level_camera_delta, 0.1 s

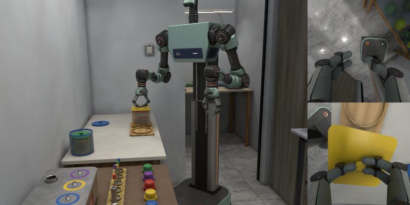R -101 383 1846, -7 100 -1, -95 -7 -31, 10, tips 0 -13 128, 12 14 130, -12 14 130. L 326 351 1502, 0 100 0, -75 0 66, 31, tips 0 24 146, 12 -23 147, -12 -23 147. Base. Camera 1323, -1 19 98, 100 3 0

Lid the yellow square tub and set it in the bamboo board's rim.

R500505500500500500490t500514491i500486491m500486491 L500500500500500500501t500501501i500500500m500500500 B500500500
